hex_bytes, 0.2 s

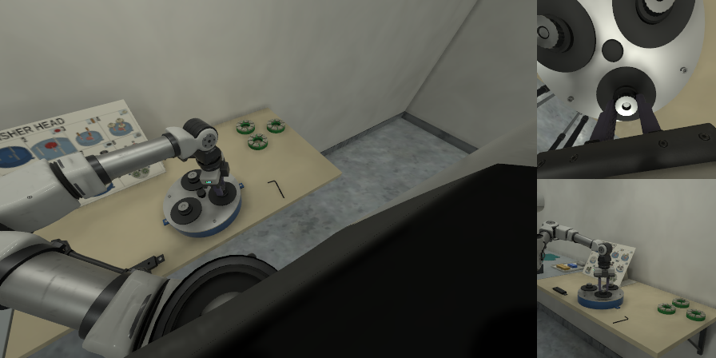R -165 503 353, 1 100 0, 0 0 100, 31. Base. Camera 602, 0 79 61, 100 0 0

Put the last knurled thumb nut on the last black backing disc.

8007FF8007EE801D2BFFF800800800
